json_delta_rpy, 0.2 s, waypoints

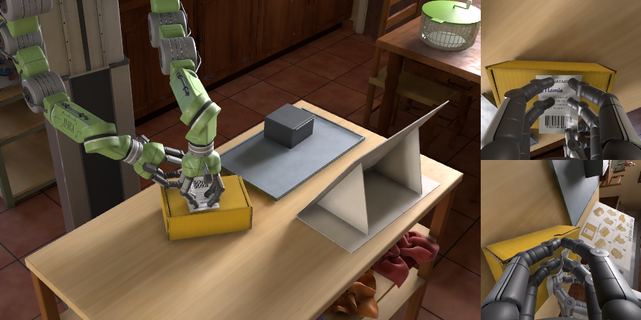R 485 23 111, 30 76 -58, 21 53 82, 0, tips 18 -6 146, 18 7 146, -18 6 147, -18 -8 147. L 575 14 97, 0 0 -100, -36 -93 0, 20, tips 18 18 147, 18 -18 147, -18 -17 146, -18 18 146. Base. Camera 1579 -599 1068, -66 48 -59, 57 82 3

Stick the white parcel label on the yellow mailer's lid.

{"right": {"position": {"x": 1.1, "y": -0.8, "z": 1.2}, "rotation": {"roll": 0.0, "pitch": -0.1, "yaw": 0.0}, "thumb": {"thumb_x": 0.0, "thumb_y": 2.1, "thumb_z": -0.8}, "index": {"index_x": 0.0, "index_y": -3.2, "index_z": -1.4}, "middle": {"middle_x": 0.0, "middle_y": -5.2, "middle_z": -2.2}, "ring": {"ring_x": 0.0, "ring_y": 6.2, "ring_z": -3.2}}, "left": {"position": {"x": 0.3, "y": 0.6, "z": -7.9}, "thumb": {"thumb_x": 0.0, "thumb_y": -0.6, "thumb_z": 0.1}, "index": {"index_x": 0.0, "index_y": -0.6, "index_z": 0.0}, "middle": {"middle_x": 0.0, "middle_y": -0.6, "middle_z": 0.3}, "ring": {"ring_x": 0.0, "ring_y": 0.6, "ring_z": 0.2}}, "base": {"forward": 0.1, "left": 0.0, "turn_left": 0.0}}
